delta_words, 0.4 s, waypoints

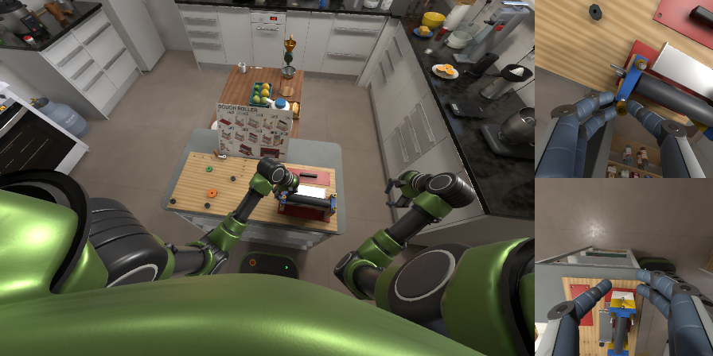R 488 662 265, 0 100 0, 0 0 -100, 32, tips 0 -25 146, 12 24 146, -12 24 147. L 76 733 303, -2 100 -3, 99 3 17, 13, tips 0 12 146, 12 -22 147, -12 -15 148. Base. Head 8 62. Camera 1825, 0 88 47, 100 0 0

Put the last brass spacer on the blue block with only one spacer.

R left 1 ccw 1 open 1t500500500i500501500m500500500 L down 21 tipaway 1 close 13t500494498i500500500m500508498 B500500500 E501500
